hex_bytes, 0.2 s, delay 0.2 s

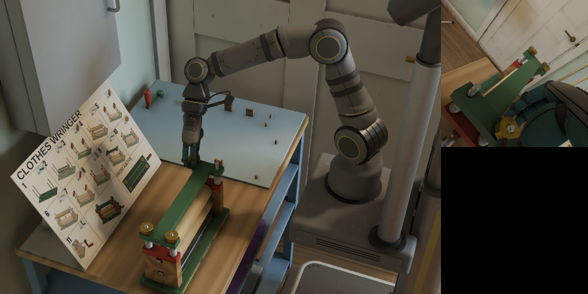R -76 1064 1200, 0 100 -1, -29 -1 -96, 22, tips 10 19 104, 19 54 105, 4 54 105. Base. Camera 1249, -1 65 76, 100 1 0

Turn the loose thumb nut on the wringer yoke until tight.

7FA8038037F37EBC5FE95800800800800800800800800800800800800
